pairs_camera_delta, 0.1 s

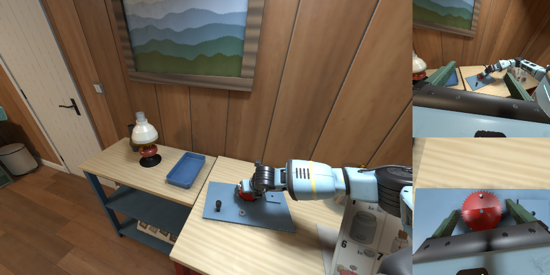R 195 245 713, -4 50 87, 100 -4 7, 106. L -283 -14 195, 73 -22 65, 68 35 -64, 110. Base. Camera 1450, 0 -86 -51

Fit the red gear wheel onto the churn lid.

R: position x=+0 y=+0 z=+0 grip=-40 | L: position x=+0 y=+0 z=+0
